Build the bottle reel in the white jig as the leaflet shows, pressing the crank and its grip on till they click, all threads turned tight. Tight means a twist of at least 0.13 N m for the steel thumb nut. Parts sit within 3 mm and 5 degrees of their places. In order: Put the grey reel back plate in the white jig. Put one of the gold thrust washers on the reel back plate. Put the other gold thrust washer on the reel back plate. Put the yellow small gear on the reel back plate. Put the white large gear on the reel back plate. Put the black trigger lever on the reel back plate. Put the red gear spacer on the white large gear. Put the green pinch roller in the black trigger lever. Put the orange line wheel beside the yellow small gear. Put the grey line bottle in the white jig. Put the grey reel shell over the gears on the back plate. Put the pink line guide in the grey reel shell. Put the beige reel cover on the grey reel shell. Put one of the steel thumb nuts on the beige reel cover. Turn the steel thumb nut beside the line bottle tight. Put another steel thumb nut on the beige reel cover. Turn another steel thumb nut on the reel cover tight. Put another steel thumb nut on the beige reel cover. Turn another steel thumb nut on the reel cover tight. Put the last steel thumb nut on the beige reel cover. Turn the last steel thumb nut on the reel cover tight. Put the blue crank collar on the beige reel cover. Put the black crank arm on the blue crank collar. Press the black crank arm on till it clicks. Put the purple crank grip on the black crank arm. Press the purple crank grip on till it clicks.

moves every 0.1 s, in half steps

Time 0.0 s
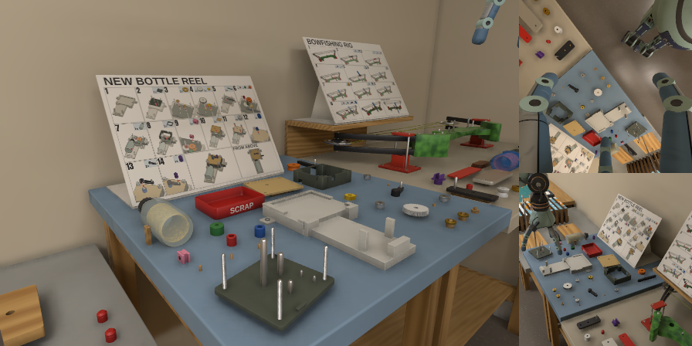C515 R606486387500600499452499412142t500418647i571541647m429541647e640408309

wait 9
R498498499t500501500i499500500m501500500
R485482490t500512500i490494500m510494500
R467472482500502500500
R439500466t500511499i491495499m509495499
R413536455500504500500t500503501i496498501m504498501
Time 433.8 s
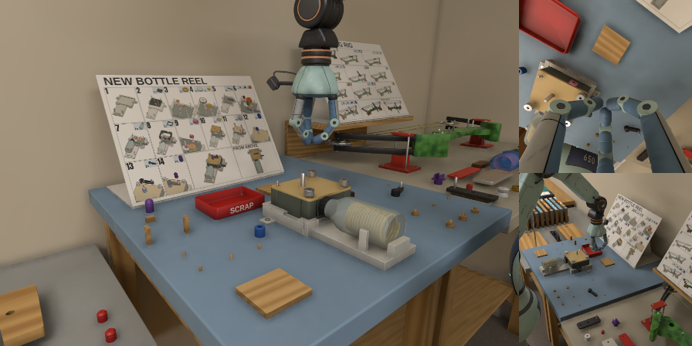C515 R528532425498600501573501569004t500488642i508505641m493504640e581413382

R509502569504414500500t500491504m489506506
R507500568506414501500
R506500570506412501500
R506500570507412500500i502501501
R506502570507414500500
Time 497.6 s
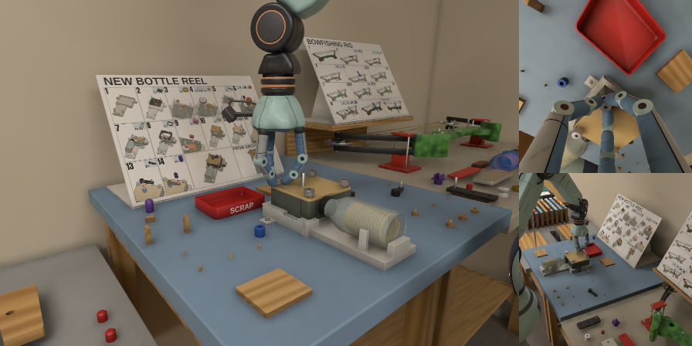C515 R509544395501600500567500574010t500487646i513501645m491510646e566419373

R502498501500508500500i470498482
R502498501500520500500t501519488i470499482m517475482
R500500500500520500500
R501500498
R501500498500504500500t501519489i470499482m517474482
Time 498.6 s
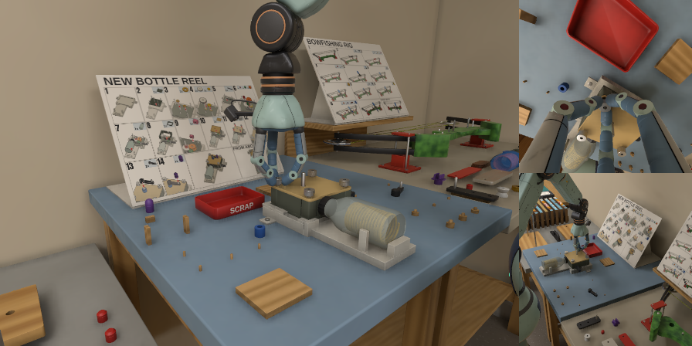C515 R509544395501600500577500563010t500487646i512503645m488508646e566419373

R503500499500516500500
hold
Rt501519489i470502483
hold
R501500498500504500500
R501500498500514500500
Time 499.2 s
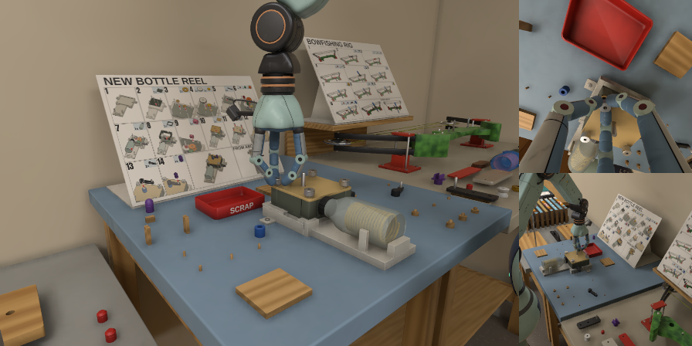C515 R509544395501600500582500558010t500487645i511503645m488508646e566419373

R503500499500522500500
R503500499500518500500t501519489i469503483m518473481
hold
hold
R501500498500498500500t501514492i476500487m517479485
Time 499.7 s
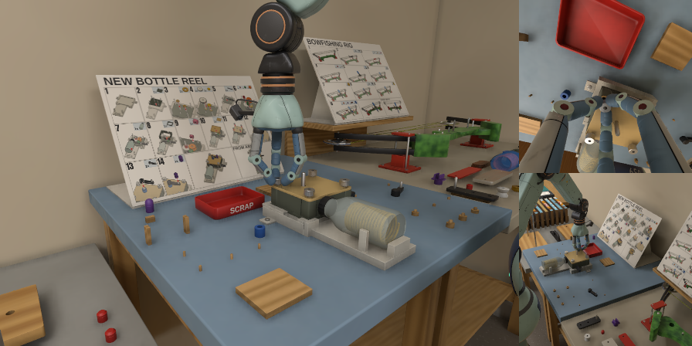C515 R509544396501600500587499549010t500487645i512503645m488508646e566419373

R501500498500496500500t500505498i492499497m506493497
Rt500499500i501501500m499500500
R503500499500500500500t500497500i502502500m497501500
Rt500495500i503504500m495502500
Rt500489500i509510500m490504500
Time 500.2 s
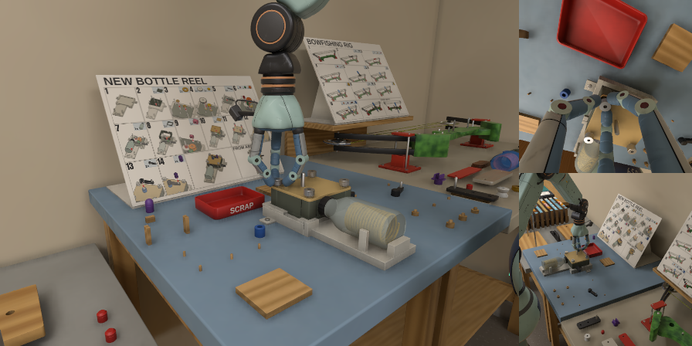C515 R509544395501600500586499551017t500483646i515503646m486510646e566419373

Rt500490500i510511500m492503500
Rt500494500i507508500
Rt500501500i500502500m500499500
Rt500506498i490496497m508495497
R500500500500494500500t500503500i497499500m504497500
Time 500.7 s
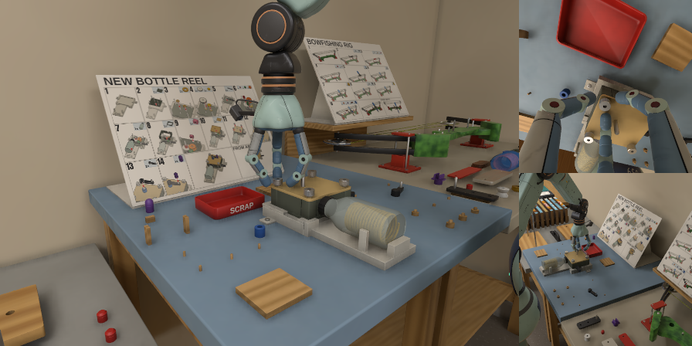C515 R509544395501600500586499551030t500477646i521512646m480512646e566419373

R498500499500466500500t500503501i497499501
R498500499499436502500t500503499i497498499m504497498
R500500500499424502500t500512495i485491493m515491492
R500500500500424500500t500503499i497498499m504498499
R499500502502422501500t500506498i492495496m509496496
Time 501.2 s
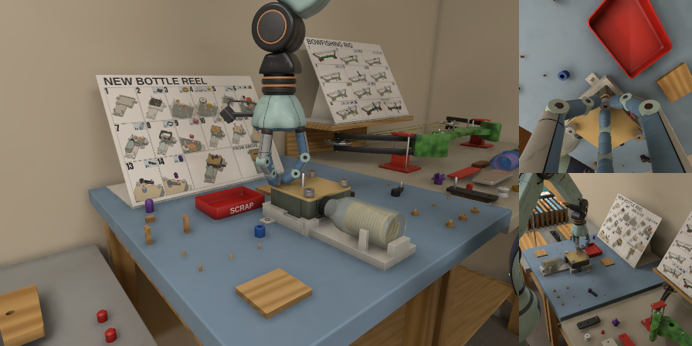C515 R509544395501600499548500588013t500484644i513508644m487506644e566419374

R497498501502426501500t500505498i492495496m510497496
R498500499500456500500t500505499i494495497m509498497
R498500499500484500500t500501500i499497499m505502499
Rt500499501i501496500m505503499
Rt500498501i502497501m504504500
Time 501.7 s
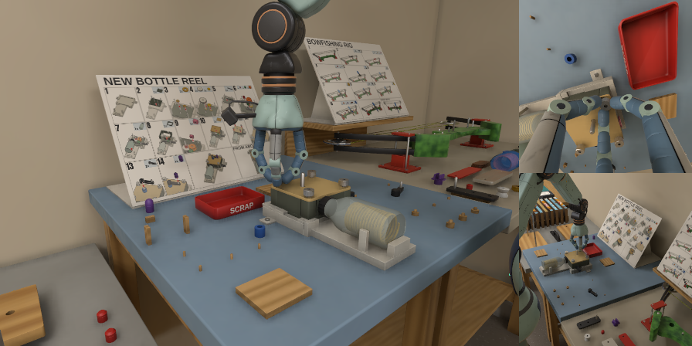C515 R509544395500600500514500599014t500485645i512509644m486505645e566419373

Rt500499500i500495499m506503498
Rt500507497i491493495m511495494
Rt500514493i482490489m518489488
Rt500515492i480489487m520487486
Rt500515492i480488486m521487485
hold
Ri482488487
hold
Ri482487487
hold
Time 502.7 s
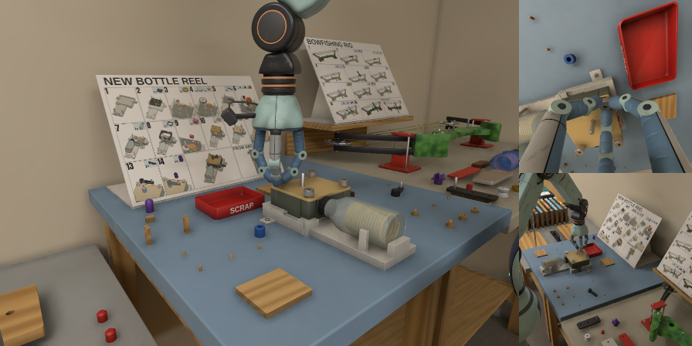C515 R509544395500600500514500599011t500486644i511507644m489508644e566419373

R498500499500504500500
R498500499500518500500
R498498499500534500500
R498498499500540500500
R498500499500542500500
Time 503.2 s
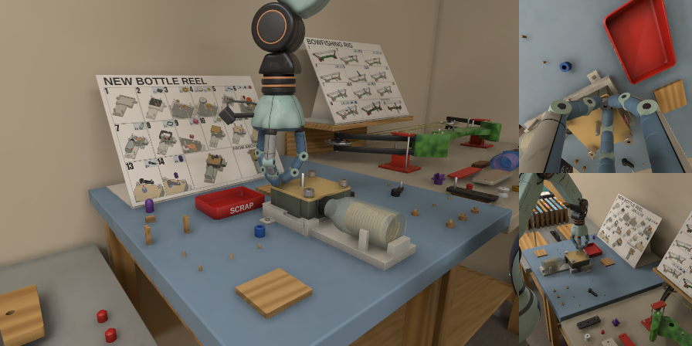C515 R509544395500600500538500593011t500486644i513505644m491509644e566419373

R498500499500544500500i480490487m518485486
R498498499499544502500
R497498501499542502500i479492487m515483487
R497498501500544500500t500515491i478493486m513482487
R497498501500544500500
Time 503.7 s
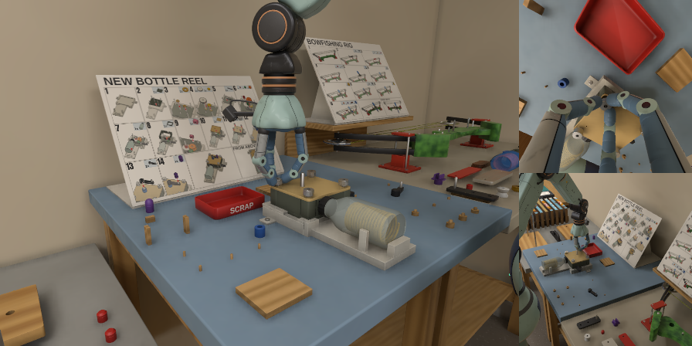C515 R509544395500600499571500570011t500486644i513502643m494512643e566419374

R498500499500540500500i477496487m512479487
R499500497500524500500i481498490
Ri481499490m512476486
Ri481500490m511475486
R501500498500502500500m510474486
Ri481501491m510473486
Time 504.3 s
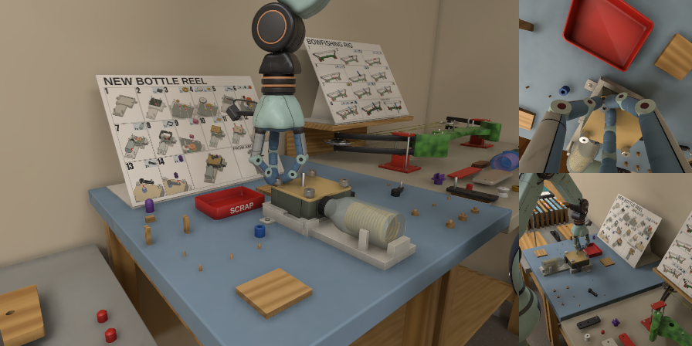C515 R509544396500600499581501559010t500487644i511501642m494513643e566419374

Rt500511494i487497493m510480489
Rt500504498i495500498m504494497
R499498497500494500500t500499500i501501500m499501500
R499498497501464498500t500499500
R501500498501432498500
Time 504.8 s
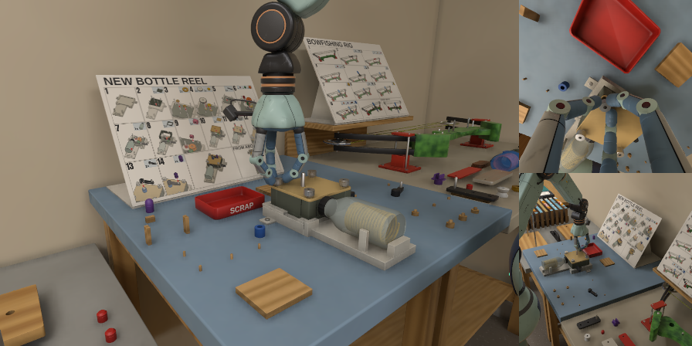C515 R509544395500600500568500573014t500485644i514503643m493515644e566419373

R501500498500416500500
R501498498500414500500
R501498498501416498500
R501500498501422498500i497497498
R501500498500450500500m501499499
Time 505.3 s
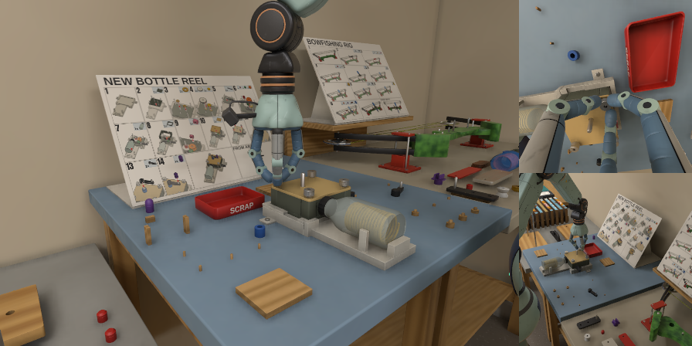C515 R509544395501600500499500600015t500485644i514503643m492514644e566419373

Rm501498499
Ri497497498
Ri496497498
Rt500498501i498504501m495493501
R502502501t500506498i490499497m505488496
R502504501t500514493i481494490m514483489
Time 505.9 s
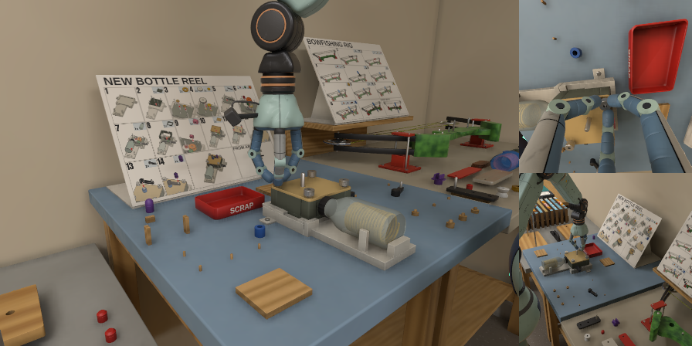C515 R509544395501600500496500600012t500485644i513504644m490510644e566419373

R503504499t500516491i479491486m520484485
Rm519485486
Ri480493488
Rt500514492
Ri481494489
R503504499498502499500
R503504499498518499500
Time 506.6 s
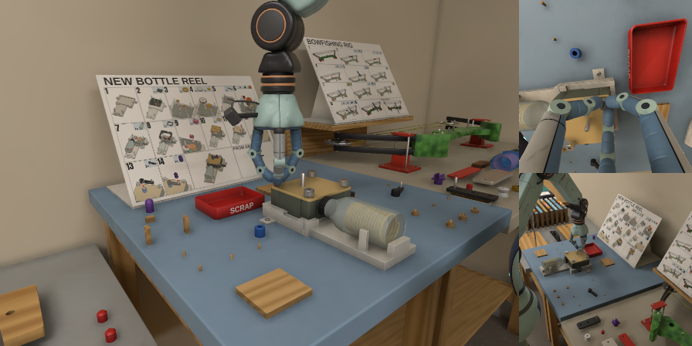C515 R509544395500600500497500600010t500486644i511502642m491511643e566419373

R503504499500534500500
R503504499501540498500
R503504499501542498500
R503506499500542500500t500511495i481497491m513486490
R501508498498542499500t500505498i484497492m510488492
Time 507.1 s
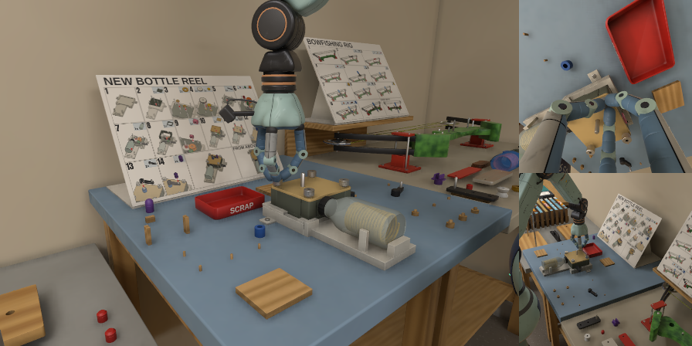C515 R509543395500600500535500594007t500491641i513500643m495511643e566419373

R500508500498544499500t500506498i483497491m510487491
R500508500500544500500t500507497i481497490m511486490
R500508500501544498500i480497489m511485490
R500508500501542498500t500508496i479497488m511484489
R499508502500526500500t500509495i478497487m511483488
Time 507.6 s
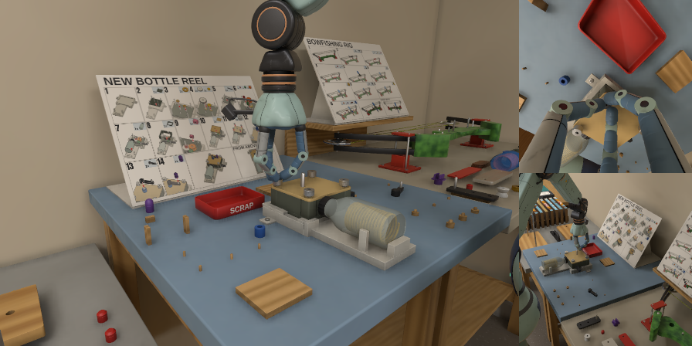C515 R509543395501600499566500576008t500491641i514498643m498513642e566419373

hold
hold
R499508502501498498500t500508496i479496488m511484489
R499508502501494498500t500504499i484498492m506487493
Rt500495503i494504499m496494500
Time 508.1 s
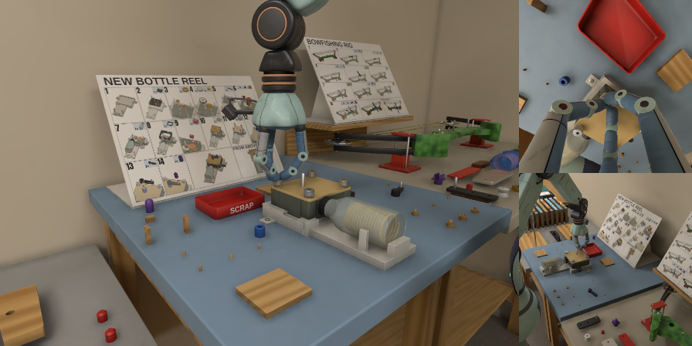C515 R509543395501600499566500575008t500491641i514498643m498513642e566419373

Rt500490505i503509503m487499504
Rt500488506i505510504m485500505
Rt500486507i506512505m485500506
Rt500485508i503510503m491499503
Rt500483508i500504501m492499502
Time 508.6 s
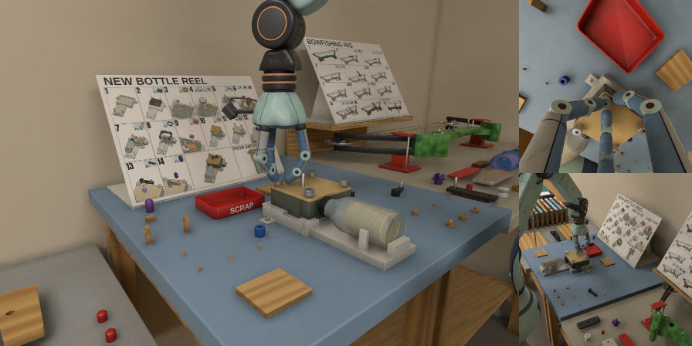C515 R510543395501600499566500575018t500489642i519511648m485509646e566419373

Rt500500504
Rt500507502i499499499
Rt500509501
Rt500513497
Rt500516493
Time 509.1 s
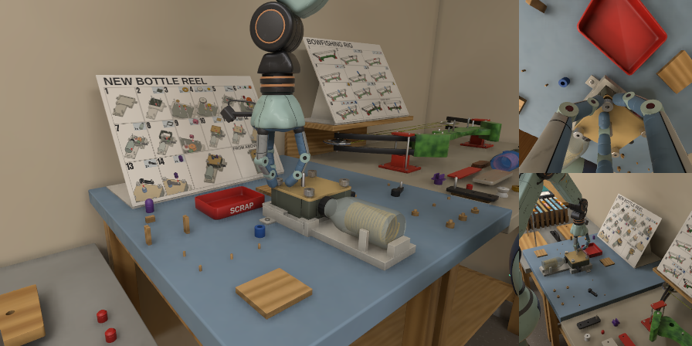C515 R509544395501600500566500575020t500489648i518511647m480509647e566419373

Rt500516492
hold
hold
Rm499499500
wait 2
R506496506m500499500
